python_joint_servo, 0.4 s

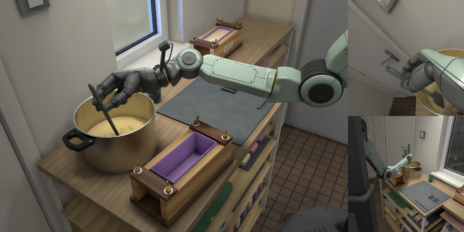R joints 30 23 77 53 -41 32, 795 -217 236, 73 64 -24, 63 -77 -12, 13, tips 19 38 149, 30 69 150, 8 71 149, -13 51 67. Torso joints 682. Base. Camera 757 498 703, -17 -78 -60, -97 24 -4
arm.servo_j([0.526, 0.401, 1.336, 0.927, -0.712, 0.562])
arm.gripper.move(0.013)
arm.move_thumb(0.019, 0.038, 0.149)
arm.move_index(0.030, 0.069, 0.150)
arm.move_middle(0.008, 0.071, 0.149)
arm.move_ring(-0.013, 0.051, 0.067)
torso.move(0.682)
base.move(0.000, 0.000, 0.000)

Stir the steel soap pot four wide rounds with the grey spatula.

arm.servo_j([0.542, 0.393, 1.356, 0.916, -0.736, 0.562])
arm.gripper.move(0.000)
arm.move_thumb(0.021, 0.056, 0.143)
arm.move_index(0.029, 0.060, 0.146)
arm.move_middle(0.007, 0.062, 0.145)
arm.move_ring(-0.013, 0.051, 0.068)
